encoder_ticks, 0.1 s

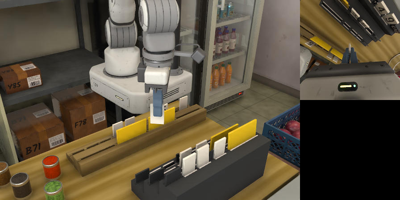R joints -60 28 88 0 64 -69, 342 496 179, 0 0 -100, 77 64 0, 4. Torso joints 490. Base. Camera 787 950 558, -59 -64 -49, -73 68 -1
1361,2372,3051,2048,2771,1259,4,490,0,0,2048

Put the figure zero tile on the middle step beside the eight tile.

1359,2421,2965,2046,2802,1017,0,490,0,0,2048
